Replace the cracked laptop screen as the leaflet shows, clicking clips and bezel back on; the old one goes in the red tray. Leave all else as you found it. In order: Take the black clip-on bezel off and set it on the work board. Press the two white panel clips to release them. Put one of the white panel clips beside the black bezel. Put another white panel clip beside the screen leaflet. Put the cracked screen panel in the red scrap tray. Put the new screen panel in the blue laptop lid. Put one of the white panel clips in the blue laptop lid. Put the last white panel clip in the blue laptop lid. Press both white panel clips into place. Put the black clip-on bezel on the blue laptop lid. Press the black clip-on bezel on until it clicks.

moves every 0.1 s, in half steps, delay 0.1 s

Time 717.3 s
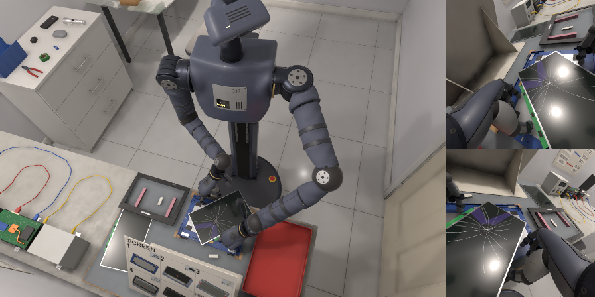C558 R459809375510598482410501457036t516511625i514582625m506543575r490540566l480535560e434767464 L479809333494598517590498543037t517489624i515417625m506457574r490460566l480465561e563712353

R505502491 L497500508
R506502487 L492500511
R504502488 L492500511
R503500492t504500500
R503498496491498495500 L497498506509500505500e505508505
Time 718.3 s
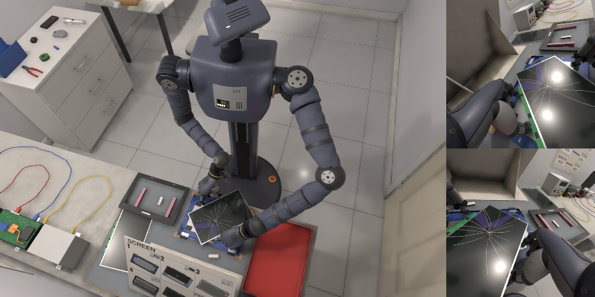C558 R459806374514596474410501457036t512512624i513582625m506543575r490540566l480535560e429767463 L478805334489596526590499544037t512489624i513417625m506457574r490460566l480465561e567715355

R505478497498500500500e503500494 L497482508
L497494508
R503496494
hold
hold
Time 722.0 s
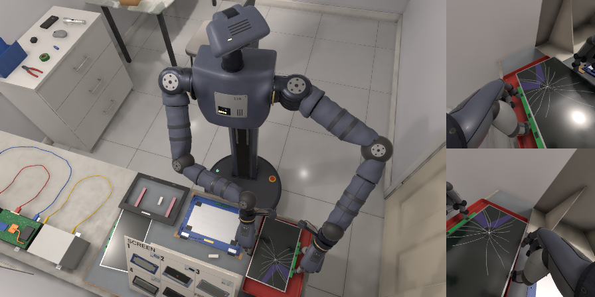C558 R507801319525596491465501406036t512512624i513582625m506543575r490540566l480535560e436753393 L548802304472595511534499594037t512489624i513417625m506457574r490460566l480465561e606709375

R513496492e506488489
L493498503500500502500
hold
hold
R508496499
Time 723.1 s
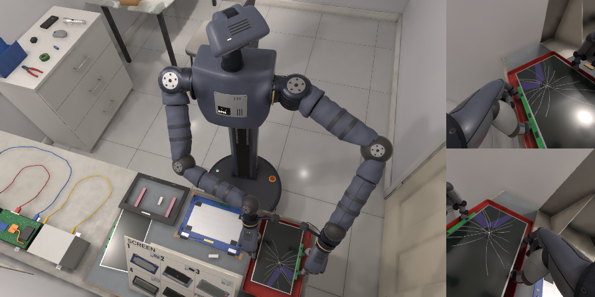C558 R508804318522597493466501406036t512512624i513582625m506543575r490540566l480535560e438750390 L550804304477597509533499594037t513489624i513417625m506457574r490460566l480465561e605708373

R510522499503500507500e522486489 L492526501497500492500e489514492
R508518499e515490492 L492522503497500495500e491514493
R508514501e511492494 L492516503e493512495
R508506501 L492510503
R508504501500498500500
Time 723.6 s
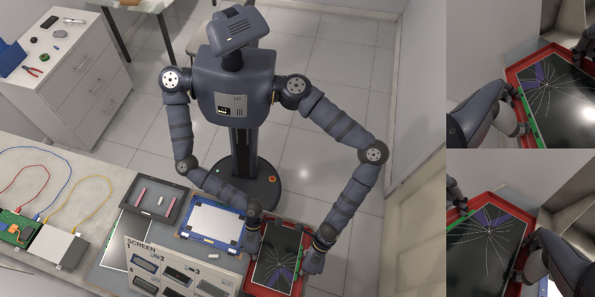C558 R508809318519598494466501406036t512512624i514583625m506543575r490540566l480535560e441747388 L550809304481598507533500594037t512489624i513417625m506457574r490460566l480465561e603711372

hold
hold
R500500502 L500506500
R491494505e479492491 L507498497e504498503
R492472503e472478482 L507478497e514494512
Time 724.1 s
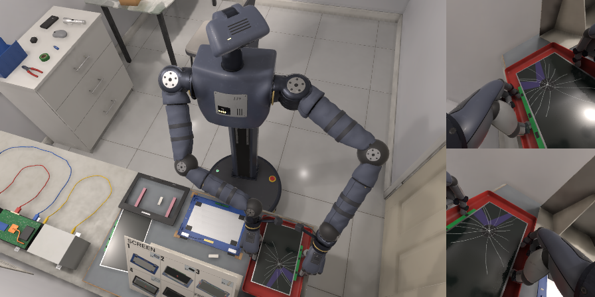C558 R507808319519598494466501406036t516512624i514582625m506543575r490540566l480535560e439747388 L550809303481598507533499594037t515489624i515418625m506457574r490460566l480465561e603710372

R488452502e470478482 L500456502500500500500
R470454512e453486491 L476452513
R445466520500498500500 L452462521500498500500
R420478525500496500500 L429478530500496500500
R403488528500494500500 L416488536500494500500
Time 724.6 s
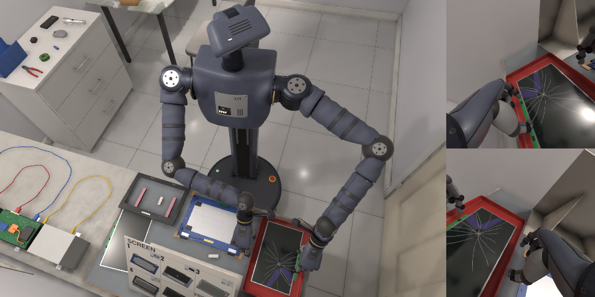C558 R496798322519598494468500405036t517512624i515582625m506543575r490540566l480535560e423744386 L541799307481598507532499595037t517489624i515417625m506457574r490460566l480465561e606710375

R398494532500494498500 L410490537500494500500
R400494532500494498500 L410490537500494500500
R400492532500494500500 L409490539500494502500
R398492532500494500500 L409492539500494502500e465524475
R398492532502494500500 L409492539500494500500
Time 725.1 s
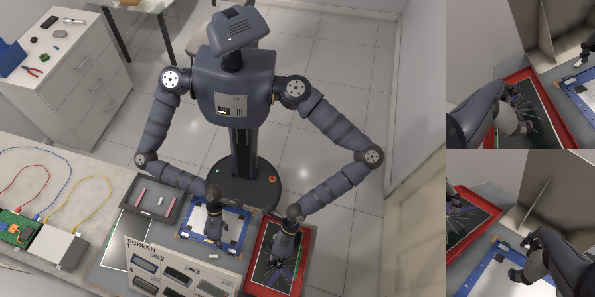C558 R468796331520598494473500404036t517512624i515582625m506543575r490540566l480535560e394743398 L516797318480598506526500596037t517489624i515417625m506457574r490460566l480465561e600718371

R399492530502494500500e411470554 L408490537500494500500
R399492530500494500500e415464558 L409492539500496500500
R400492532500494500500e420462563 L411492540500496500500
R400492534500494500500e428460568 L409490539500494500500
R407492529500494500500e438460566 L416492536500494500500
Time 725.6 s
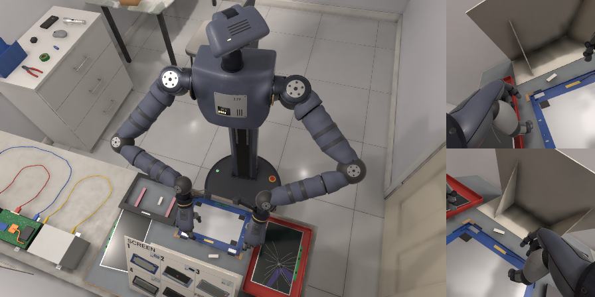C558 R440794340520598495479500402036t517512624i515582625m506543575r490540566l480535560e372733415 L491794328480598505521500598037t517489624i515417625m506457574r490460566l480465561e584726362

R443496518e464474541 L448494523
R481498505
L502500498
hold
hold
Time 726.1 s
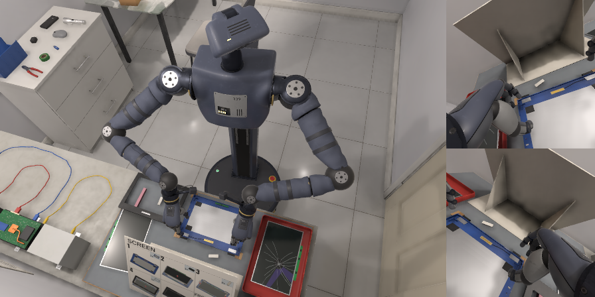C558 R433793342520598496480500402036t517512624i515582625m506543575r490540566l480535560e367730420 L485793331480598504520500598037t517489624i515417625m506457574r490460566l480465561e578728360

L498500502
R496502501 L495500503
hold
hold
R500500500
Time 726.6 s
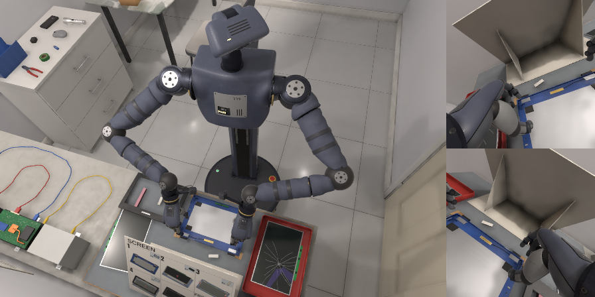C558 R432793342520598496480500402036t517512624i515582625m506543575r490540566l480535560e367730421 L484793331480598504520500598037t517489624i515417625m506457574r490460566l480465561e578728360

hold
hold
B500500496
B500500483
B500500466
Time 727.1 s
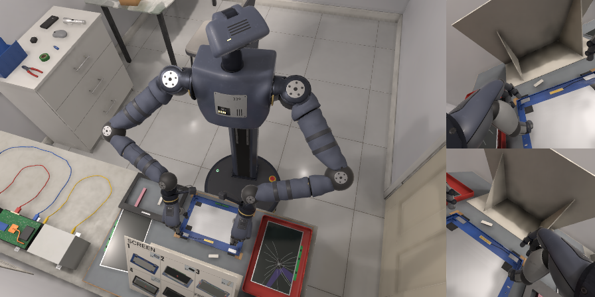C558 R430793343520598495478500402036t517512624i515582625m506543575r490540566l480535560e366730423 L482793331480598505522500598037t517489624i515417625m506457574r490460566l480465561e576728359

R498500502 L496500501 B500500450
R495500503 B500500440
R495500503 L494498501 B500500436
B500500439
L502500500 B500500446
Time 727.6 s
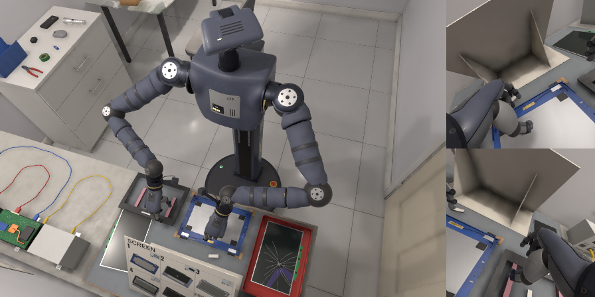C558 R406793360518598491458500409036t517512624i515582625m506543575r490540566l480535560e362730452 L454793337481598509542500591037t517489624i515417625m506457574r490460566l480465561e552728343

B500500458
B500500474
R502500498 L504500499
R503500496
hold
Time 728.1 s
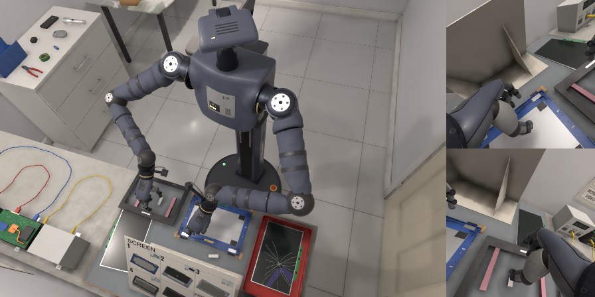C558 R398793368518598490450500413036t517512624i515582625m506543575r490540566l480535560e362730463 L444793341482598511550500587037t517489624i515417625m506457574r490460566l480465561e543728339

hold
hold
hold
hold
hold
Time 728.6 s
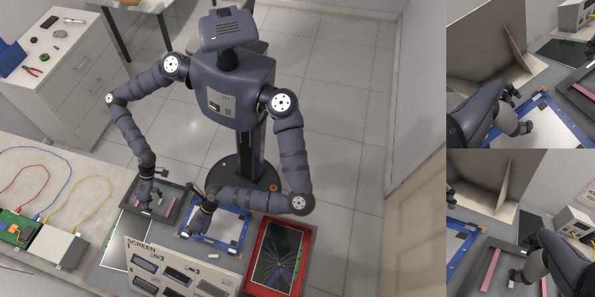C558 R398793368518598490450500413036t517512624i515582625m506543575r490540566l480535560e362730463 L445793341482598511550500587037t517489624i515417625m506457574r490460566l480465561e543728339

Re498506500 Le500504498
R500498500e496510501 L500498500e503510496
Re494514501 Le503512494
Re494514501 Le501512494
Re494518501 Le503516494
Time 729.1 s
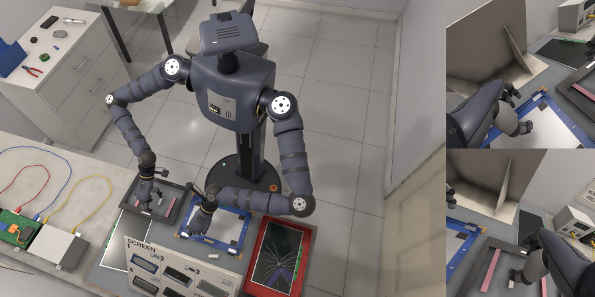C558 R398793368518598490450500413036t517512624i515582625m506543575r490540566l480535560e361733463 L445793341482598511550500587037t517489624i515417625m506457574r490460566l480465561e543731338

R500498500e494520501 Le503518494
Re494520499 Le503520494
Re494520499 L500498500e501518494
Re494522499 Le501518494
Re494522499 Le501520494
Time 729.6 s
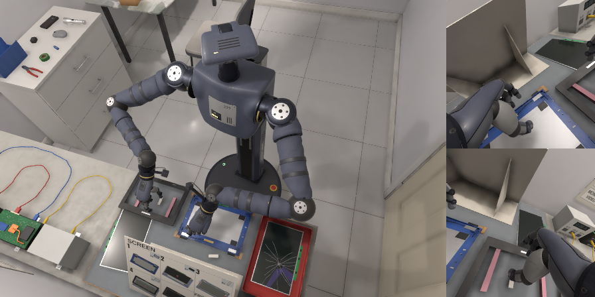C558 R398793368518598490450500413036t517512624i515582625m506543575r490540566l480535560e359739463 L445793341482598511550500587037t517489624i515417625m506457574r490460566l480465561e544736336

Re494522499 Le501520494
Re494522497 Le501520494
Re494524497 Le499520494
R500500500e496522497 Le499520494
Re496518497 L500500500e501516496
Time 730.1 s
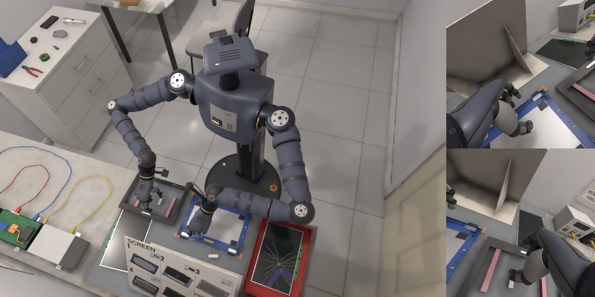C558 R398793368517598490450500413036t517512624i515582625m506543575r490540566l480535560e358745463 L445793341482598511550500587037t517489624i515417625m506457574r490460566l480465561e544742335

Re498514498 Le500510498
Re498510498 Le500508498
L500502500
hold
hold
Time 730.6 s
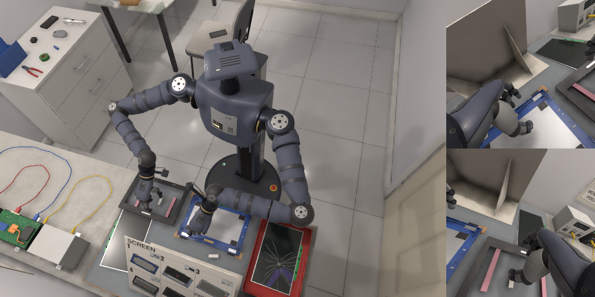C558 R398793368518598490450500413036t517512624i515582625m506543575r490540566l480535560e357747462 L445793341482598511550500587037t517489624i515417625m506457574r490460566l480465561e544743334

hold
R460508480500494500500 L463506493500494500500
R421514462500488502500 L423512485500488502500
R401516455502486502500 L406516482500486502500
R401516455502486502500 L406514482500486500500
R408512454500486502500 L410512483500486502500e407506513
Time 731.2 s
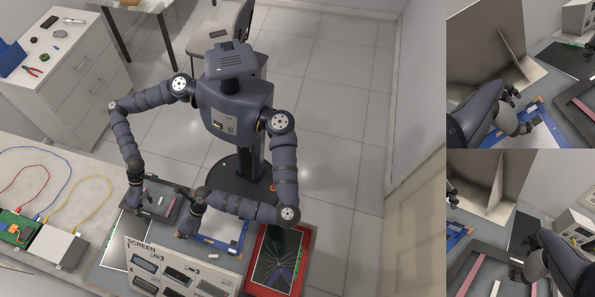C558 R382796360517598493458501409036t517512624i515582625m506543575r490540566l480535560e357745462 L429796338481598509543500591037t517489624i515417625m506457574r490460566l480465561e525747335

R410512455500486502500 L412512481499486504500e411504517
R409512457500488502500 L410512481500486502500e407506525
R407514456500488502500 L408512481500486502500e409506531
R405514456499486504500 L408512483500486502500e410504537
R409514457499486504500 L413514483499486504500e415504542
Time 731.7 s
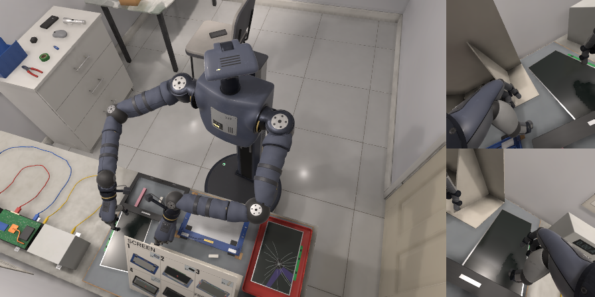C558 R357800348517598495470501405036t517512624i515582625m506543575r490540566l480535560e359745452 L403800333479597508530499595037t517489624i515417625m506457574r490460566l480465561e499748343

R426522465499490504500 L429520486499488504500
R447528474499492504500 L447526488498490502500
R471522488 L473518494
L492506497
R500500500
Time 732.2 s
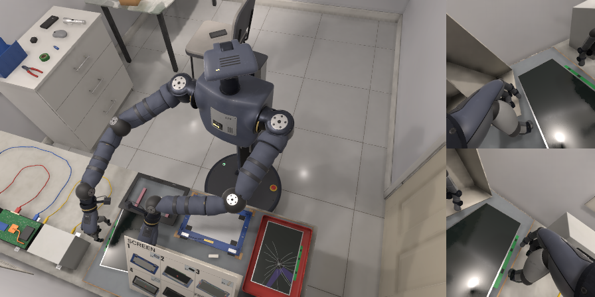C558 R341805341516599497478500403036t517512624i515582625m506543575r490540566l480535560e363748441 L389805330477597505523500597037t517489624i515417625m506457574r490460566l480465561e487750351

hold
R500500500500500500500
hold
hold
hold
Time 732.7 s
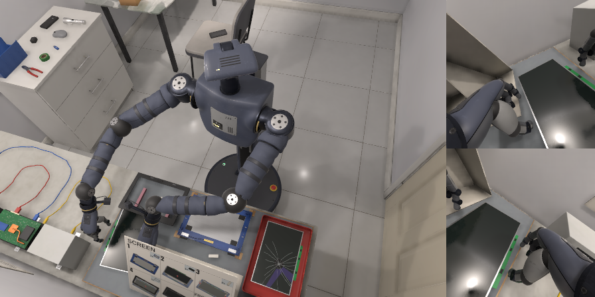C558 R341805341515599496477500403036t517512624i515582625m506543575r490540566l480535560e363748441 L389805330477597505523500597037t517489624i515417625m506457574r490460566l480465561e487750351

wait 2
R502500500
R502498500 L500498498
R502498500
hold
L502500500
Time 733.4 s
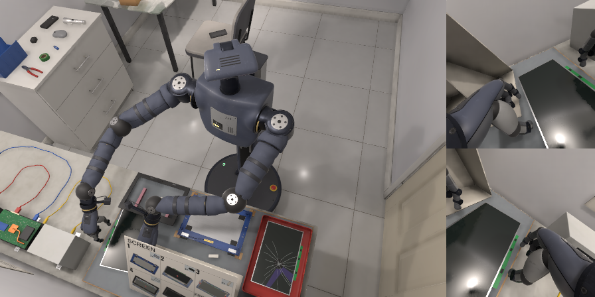C558 R342805341515599496477500403036t517512624i515582625m506543575r490540566l480535560e363748441 L389804329477597505523500597037t517489624i515417625m506457574r490460566l480465561e487750350

hold
R502506500 L500508502
R504518501 L499518504
R504524501 L499524504502498500500
R504522501 L498522502
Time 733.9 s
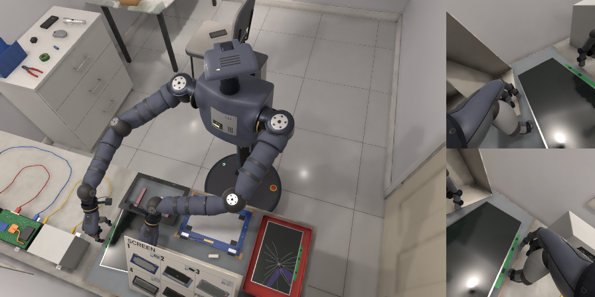C558 R342808341515599496477500403036t517512624i515582625m506543575r490540566l480535560e364750441 L389808330477597506522500598037t517489624i515417625m506457574r490460566l480465561e487752351

R504516501 L498514500
L498506502
R508502499 L493502503
R517502496 L485500504
R517502496 L483500504
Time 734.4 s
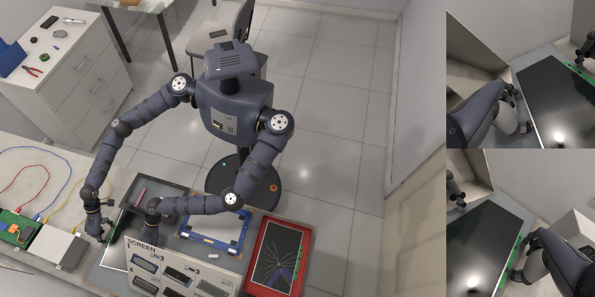C558 R344810340515599497477500403036t514512624i515582625m506543575r490540566l480535560e364750441 L387810330477597506522500598037t515489624i515417625m506457574r490460566l480465561e485752353

R513502496
R509500493499498494500 L492500501501502506500
R505498491496498485500 L495496495502502512500
R504496484494500483500 L493496491502500514500t505498500
R505496479497500490500 L492496487
